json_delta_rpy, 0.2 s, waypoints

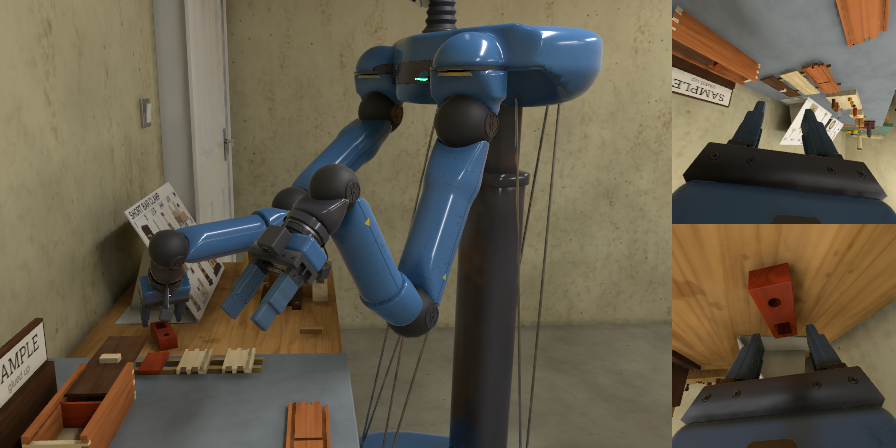R 647 -48 50, 9 -57 -82, 99 15 1, 60. L 543 483 246, 66 39 -64, -50 87 1, 52. Base. Camera 658 1237 540, -29 -93 -23, -95 30 0

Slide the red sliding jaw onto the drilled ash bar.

{"right": {"position": {"x": 0.3, "y": -2.1, "z": -9.4}}, "left": {"position": {"x": -0.1, "y": -0.1, "z": 0.2}}, "base": {"forward": -0.1, "left": 0.0, "turn_left": 0.0}}
